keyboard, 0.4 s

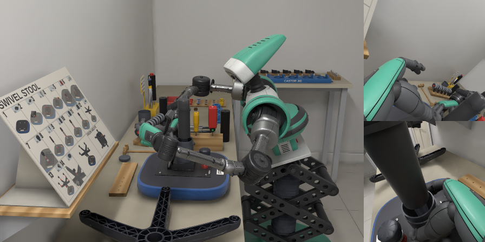R -2 616 1495, 53 65 -55, -72 -1 -70, 81, tips 15 -2 125, 24 94 126, 6 95 126, -10 42 56, -22 41 51. L -98 463 1315, 25 17 95, 95 16 -28, 96, tips 15 9 124, 23 -103 125, 7 -103 125, -10 -40 66, -21 -39 60. Base. Camera 777, -1 32 95, 100 2 0

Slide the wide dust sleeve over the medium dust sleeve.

R> a7 r10 w6 z5 ring 0 -1 7 little 1 -2 6 L> a15 r37 s15 k3 e2 l1
